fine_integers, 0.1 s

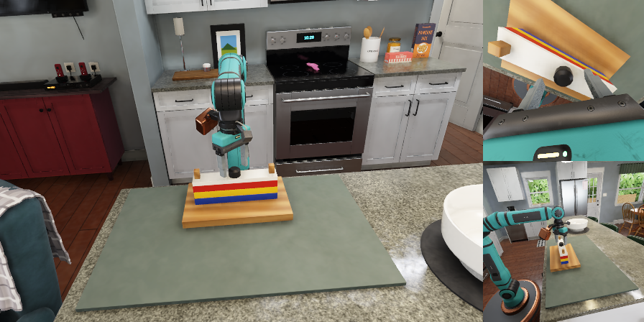R 574 141 147, 0 0 -100, 86 -52 0, 77. Base. Camera 1345 391 610, -84 -25 -48, -25 97 -5
57427,14124,14746,-27343,-15467,63,7682,0,0,0

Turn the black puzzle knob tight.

57405,14158,19590,-27345,-15462,52,10602,-6,-12,1
